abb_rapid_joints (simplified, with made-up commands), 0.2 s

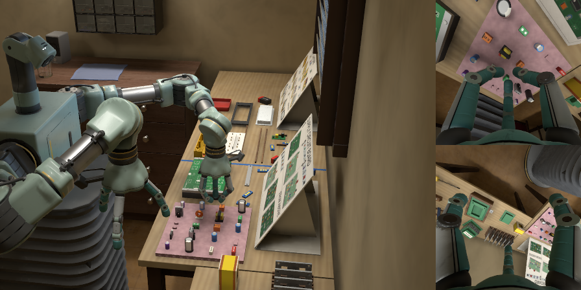R joints 119 60 -85 112 -123 146 89, 386 -320 318, 0 0 -100, 0 100 0, 142, tips 0 -82 147, 71 41 147, -71 41 147. L joints 92 31 -93 99 -123 106 13, 507 137 96, 0 0 -100, 94 -34 0, 18, tips 0 17 146, 14 -8 146, -14 -9 146. Torso joints 296. Base. Camera 708 -1236 984, -12 88 -46, 99 14 0
T_ROB_R: MoveAbsJ [118.6,60.0,-84.5,111.7,-122.7,146.0,88.9], v10, fine, tool0;
T_ROB_R: g_MoveTo 142.1;
T_ROB_R: Set_thumb [0.0,-81.8,146.7];
T_ROB_R: Set_index [70.7,40.8,146.7];
T_ROB_R: Set_middle [-70.7,40.8,146.7];
T_ROB_L: MoveAbsJ [91.6,31.4,-93.1,98.6,-122.8,106.2,13.4], v10, fine, tool0;
T_ROB_L: g_MoveTo 17.9;
T_ROB_L: Set_thumb [0.0,17.4,146.5];
T_ROB_L: Set_index [14.5,-8.4,146.2];
T_ROB_L: Set_middle [-14.4,-8.5,145.9];
Set_torso [295.5];
Set_base [0.0,0.0,0.0];

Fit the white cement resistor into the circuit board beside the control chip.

T_ROB_L: MoveAbsJ [90.0,26.4,-90.7,96.8,-125.1,107.8,28.3], v150, fine, tool0;
T_ROB_L: g_MoveTo 19.8;
T_ROB_L: Set_thumb [0.0,17.8,146.7];
T_ROB_L: Set_index [15.7,-9.2,146.7];
T_ROB_L: Set_middle [-15.7,-9.6,146.7];
Set_base [0.1,-0.1,0.0];
